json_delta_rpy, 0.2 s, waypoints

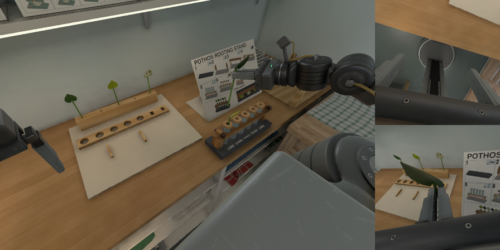R 411 -515 1204, 90 30 -31, 31 -95 0, 4. L 379 75 1244, 0 0 -100, 0 -100 0, 110. Base. Head -40 46. Camera 112 -52 1511, 53 -45 -72, -64 -77 0

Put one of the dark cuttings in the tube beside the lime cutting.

{"right": {"position": {"x": -32.5, "y": -20.0, "z": -24.6}, "rotation": {"roll": 0.0, "pitch": 0.1, "yaw": 0.1}, "grip": 0.00}, "left": {"position": {"x": 0.1, "y": 0.2, "z": -0.3}}}
